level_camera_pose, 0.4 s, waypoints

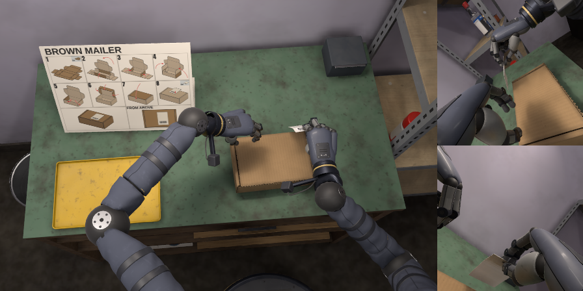R 253 1080 463, 0 73 68, -6 -68 73, 0, tips 15 40 124, 24 51 125, 6 53 124, -10 42 59, -22 41 53. L 77 1110 446, 17 98 5, -94 18 -28, 35, tips 15 -21 124, 24 -72 125, 6 -72 125, -10 -40 66, -21 -39 59. Base. Camera 1266, 0 93 36, 100 0 0
R563770366500573568494432573000t500500500i500500500m500500500r500500500l500500500 L519778361517598505406518472035t500500500i500500500m500500500r500500500l500500500 B500500500

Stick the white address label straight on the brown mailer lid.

R548777350490548587495412548000t500504499i499497499m500499499l501499501 L519778361517598505406518472036m500499500r500500501
